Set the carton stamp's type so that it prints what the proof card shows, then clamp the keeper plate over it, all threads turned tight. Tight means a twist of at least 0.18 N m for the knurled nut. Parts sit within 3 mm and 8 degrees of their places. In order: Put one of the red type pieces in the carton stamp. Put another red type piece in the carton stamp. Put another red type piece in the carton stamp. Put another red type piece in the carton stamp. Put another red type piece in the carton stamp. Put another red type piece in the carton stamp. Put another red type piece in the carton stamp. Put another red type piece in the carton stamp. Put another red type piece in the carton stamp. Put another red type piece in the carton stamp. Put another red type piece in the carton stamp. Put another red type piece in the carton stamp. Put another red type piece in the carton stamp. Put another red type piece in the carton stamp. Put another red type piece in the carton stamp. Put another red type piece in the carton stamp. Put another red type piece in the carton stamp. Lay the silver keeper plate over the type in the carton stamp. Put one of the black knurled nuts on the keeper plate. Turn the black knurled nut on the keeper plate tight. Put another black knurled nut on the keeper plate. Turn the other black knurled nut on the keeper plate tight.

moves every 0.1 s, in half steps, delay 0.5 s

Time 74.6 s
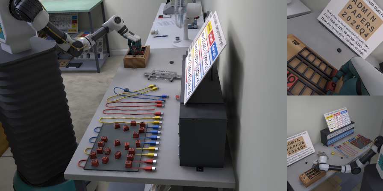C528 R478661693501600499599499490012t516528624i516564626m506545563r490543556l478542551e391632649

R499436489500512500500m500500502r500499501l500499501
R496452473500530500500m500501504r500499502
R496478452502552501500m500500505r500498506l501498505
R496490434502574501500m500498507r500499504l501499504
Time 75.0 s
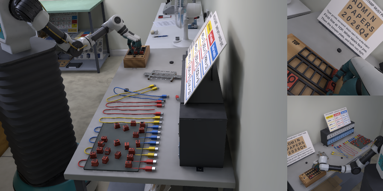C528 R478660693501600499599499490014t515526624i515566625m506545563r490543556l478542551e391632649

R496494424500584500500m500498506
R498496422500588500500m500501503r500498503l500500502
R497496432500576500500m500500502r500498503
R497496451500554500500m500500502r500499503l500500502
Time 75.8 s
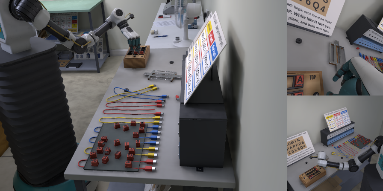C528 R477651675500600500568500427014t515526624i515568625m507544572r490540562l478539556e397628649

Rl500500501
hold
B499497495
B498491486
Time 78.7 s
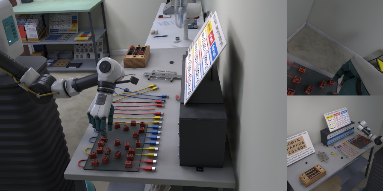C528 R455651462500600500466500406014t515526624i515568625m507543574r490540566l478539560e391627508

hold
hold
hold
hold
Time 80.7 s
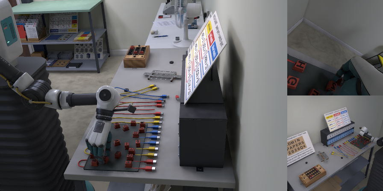C528 R453674458500600500464500407014t515526624i515568625m507543574r490540566l478539560e386631507

Rt499504500
Rt500503499i500496499m499500499
Rt501507497i501492497m500500497r500500497l500500498
R499482502t501508497i501491497l501500497
R499456502t501510498i501491498m500500497r500500497
R497420503498496499500m500500497r500500497l501501498
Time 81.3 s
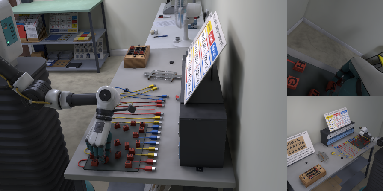C528 R453674458500600500464500407008t515530625i515563626m507543575r490540566l478539560e386631507

R493390505500486500500t501509498m500500497l501500498
R488392508500468500500m500500497r500500497l500500498
R480422512500444500500
R473464517499428502500m500500497r500501497l500500498
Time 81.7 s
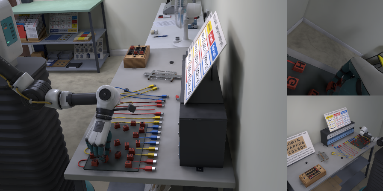C528 R453673458500600500464500407006t515531624i515561625m507544572r490540563l479539557e386631507

R470484517499418502500
R474494515500426500500m500500497r500501498l500501498
R481496510500446500500
R491498508500470500500m500501497r500501498l500501498
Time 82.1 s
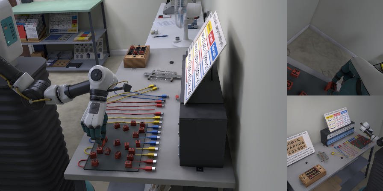C528 R452653459500600500479500402006t515532624i515562626m507544568r490540560l479540555e386631507

hold
hold
R499496502500500500500r499502499l500501500
hold
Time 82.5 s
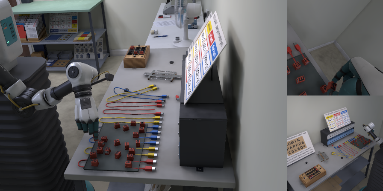C528 R447651462500600500530500405006t515532624i515562626m507544565r490541558l478540553e373639508

hold
B501503505
B502508513
B504514523
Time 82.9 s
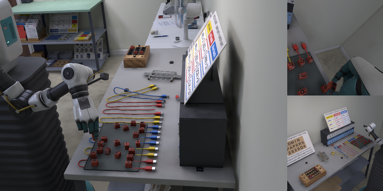C528 R446651462500600500538500408007t515532624i515562626m507545563r490542556l478541551e370641507

B506519532
B507524540
B508529548
B509534555
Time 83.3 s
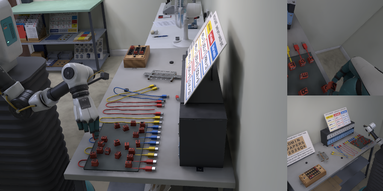C528 R448651465500600500540500408007t515532624i515562626m507545563r489543556l478542551e372641509

B510538563
B511541569
B511544573
B511547576
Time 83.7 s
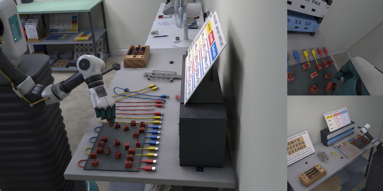C528 R463651490500600500550500414007t515532624i515562626m507545563r489543556l478542551e381641524

B512548579
B512548580
B511548579
B511548579
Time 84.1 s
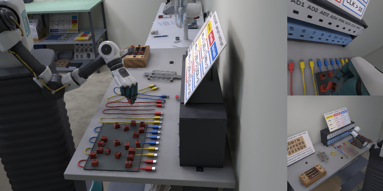C528 R481651534500600500567500426007t515532624i515562626m507545563r489543556l478542551e394641552

B512548578
B511545574
B510542570
B510539565
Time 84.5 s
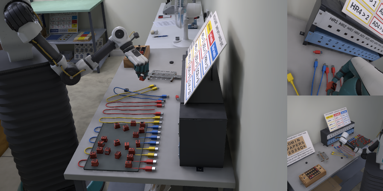C528 R489651591500600500583500444006t515532624i515562626m507545563r489543556l478542551e401641586

B510535558
B508531552
B507526544
B506521535
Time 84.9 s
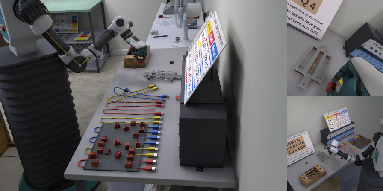C528 R484651645500600500593500464006t515532624i515562626m507545563r489543556l478542551e400641620

B505516526
B503510517
B501505508
hold
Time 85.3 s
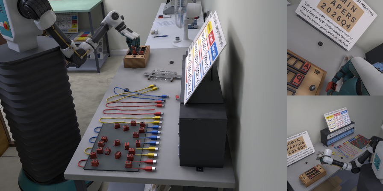C528 R474651681500600500598500480006t515532624i515562626m507545563r489543556l478542551e395641643

hold
hold
hold
hold
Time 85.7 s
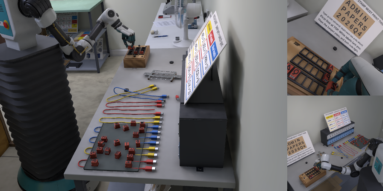C528 R469651694500600500599500486006t515532624i515562626m507545563r489543556l478542551e392641651

R492512509498500496500
R491528514499500492500
R493534512
R495528506
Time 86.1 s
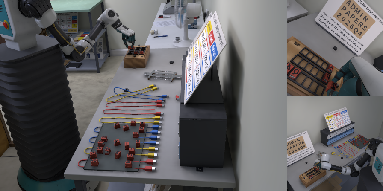C528 R469651693500600500599500485006t515532624i515562626m507545563r489543556l478542551e392641651

R497516500
R498506499
hold
hold
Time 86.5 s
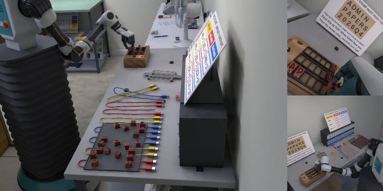C528 R468655695503600499599497485006t515532624i515562626m507545563r489543556l478542551e388642651

hold
hold
R497498497
R497502497
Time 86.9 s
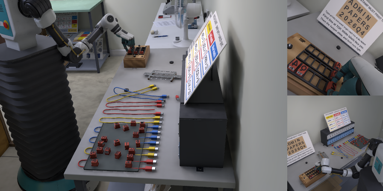C528 R468658695503600500599497485006t515532624i515562626m507545563r489543556l478542551e387643651

R497506500
R497506500
R497506500
hold
R497500500
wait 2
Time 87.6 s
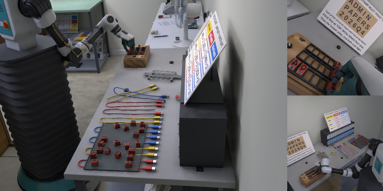C528 R468659695504600500599496485006t515532624i515562626m507545563r489543556l478542551e387643650

hold
Rt501504499i501495498
Rt500499500i500499500
Rt500498500i500502500
Rt500496500i500504500
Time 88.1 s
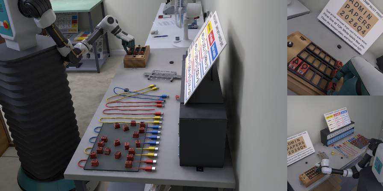C528 R468660695503600500599496485006t515532624i515562626m507545563r489543556l478542551e386643650

Rt500495500i500506500m500500502r500499502l500500501
Rt500497500i500504500m500497504r501496503l501498505
Rt500499500m500500505r500499505l501498503
Rm500500504r500499503l501498505
R498480499i499501500m499502505r500500506l501499504
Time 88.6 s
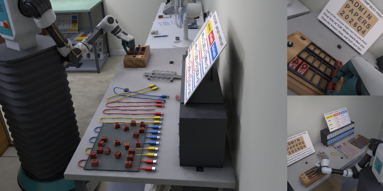C528 R468660695503600500599497485009t515530625i515563626m507545563r489543556l478542551e386643650

R500450497500498500500m499500506l501499504
R508438494500488500500r500500504l500500502
R523454485500470500500m500499503l500500501
R540478471499448502500i500499500
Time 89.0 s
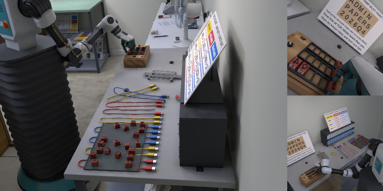C528 R468660695504600500599496485014t515526624i515567626m507543566r490540559l478540555e386643650

R555492460499430502500
R563494456500420503500
R563496456500418503500
R560494456500418503500
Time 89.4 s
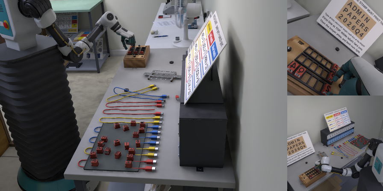C528 R469653695504600500599496489015t515526624i515568626m506544573r490540565l479539559e389642651

R560496456500418503500
R559494458502422501500
R550492466503438500500
R535492477503456500500
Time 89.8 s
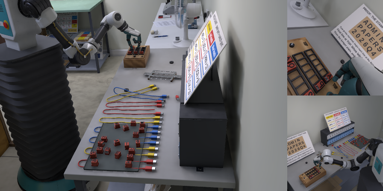C528 R481651687502600500592498539014t515526624i515567626m506543574r490540566l479539559e409638624

R517496489503476500500
hold
hold
hold
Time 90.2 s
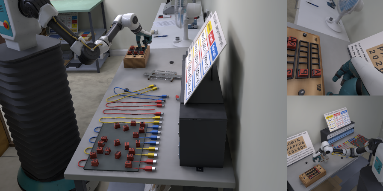C528 R493651678500600499558500582014t515526624i515567626m506543574r490540566l479539559e425623605

hold
hold
hold
R497498500
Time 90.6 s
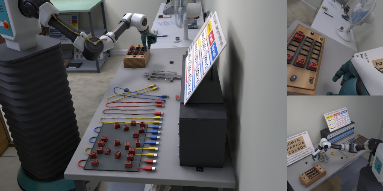C528 R497651676500600501545499589014t515526624i515567626m506543574r490540566l479539559e427620603

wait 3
B499499498
B497496493
R498496499 B493492484
R498496496500500500500 B488488474
R498496493 B484484465
R497496495500500500500 B480480458
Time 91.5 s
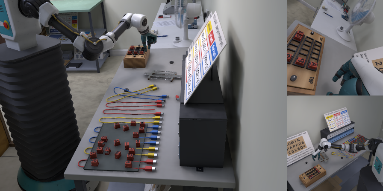C528 R497651676500600501545499589014t515526624i515567626m506543574r490540566l479539559e427620603

B477476451
B474474446
B472473441
B471471437
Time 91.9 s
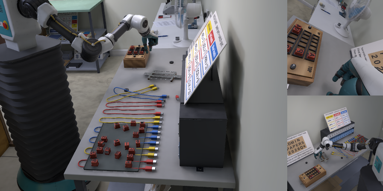C528 R499651664500600500549500587014t515526624i515567626m506543574r490540566l479539559e426620594

B470470435
B469470435
B470471437
B471472439
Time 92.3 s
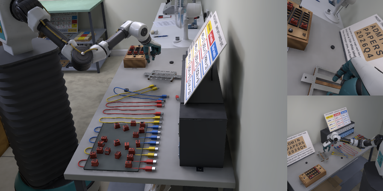C528 R501651619500600500563500578014t515526624i515567626m506543574r490540566l479539559e415620559

B473474443
B476476449
B479478455
B483482463
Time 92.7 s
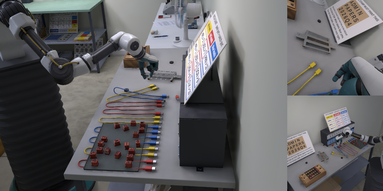C528 R494651574500600501575500566014t515526624i515567626m506543574r490540566l479539559e403620533

B487486470
B491491479
B495495489
hold
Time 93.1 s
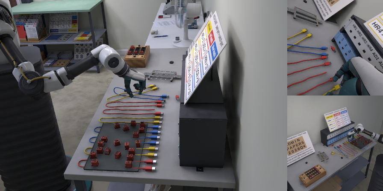C528 R478651525500600501587499550014t515526624i515567626m506543574r490540566l479539559e378620501

hold
hold
hold
hold
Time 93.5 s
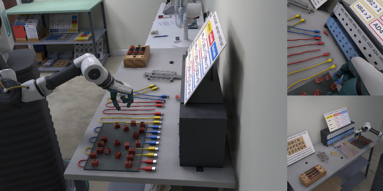C528 R469651506501600501590499543014t515526624i515567626m506543574r490540566l479539559e370620492

hold
hold
hold
R499516504
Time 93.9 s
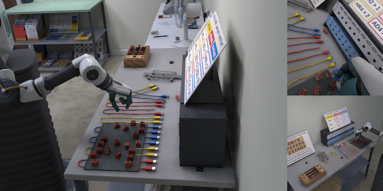C528 R469651506500600500590500543014t515526624i515567626m506543574r490540566l479539559e369620491

R500540506
R502572507500498500500
R504588508
R502582510
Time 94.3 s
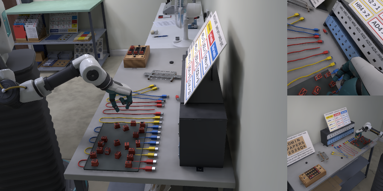C528 R468651505500600500590500543014t515526624i515567626m506543574r490540566l479539559e369620491

R500560506
R499536504
R499524502
hold
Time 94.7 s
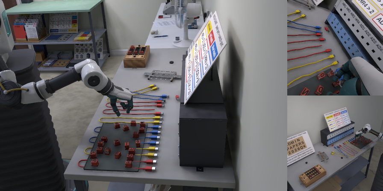C528 R469659506500600500590500543014t515526624i515567626m506543574r490540566l479539559e369624495

R499500502
hold
hold
hold
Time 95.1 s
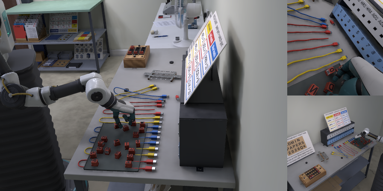C528 R470673507500600500590500544014t515526624i515567626m506543574r490540566l479539559e369629501

hold
R497494500
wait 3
Rt500505500i501493500
hold
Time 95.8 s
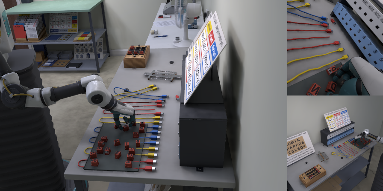C528 R470675507500600500590500544014t515526624i515567626m506543574r490540566l479539559e369629501

Rt500505500i501493500
Rt500501500i500497500
Rt500505499i500494498m500500499
Rt500509497i501490496m500500497r500500497l501500497
R497484503t501509497
R497462503t501511497i502490497m500500497r500500497
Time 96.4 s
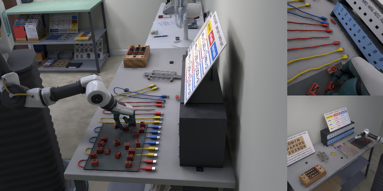C528 R470674507500600500590500544008t515529625i516562626m506543574r490540566l479539559e369629501

R499430507500502500500m500500497r500500497l501500497
R503400513500508500500t501510498m500500497
R511396533500522500500m500500497r500500497l500500498
R522416563500540500500m500500497r500501497l500500498
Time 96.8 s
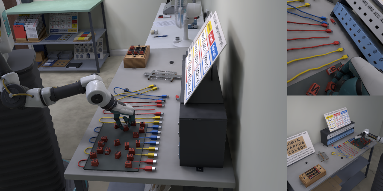C528 R470674507500600500590500544007t515530624i516560625m506543572r490540563l479539557e369629501

R533448591499556502500
R540476604499566502500m500500497r500501498l500501498
R544492613500572500500
R544498615500576500500
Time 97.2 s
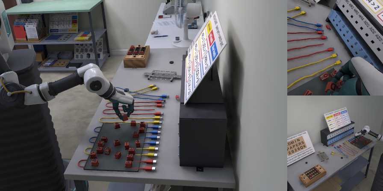C528 R470659508501600500592499540006t515530624i516560626m506544569r490540560l479539555e369626498

R543498617499576502500m500501498r499501499l500501499
R540498614499572502500
R536498601497562500500
R526496574496546499500r500501499l500501499
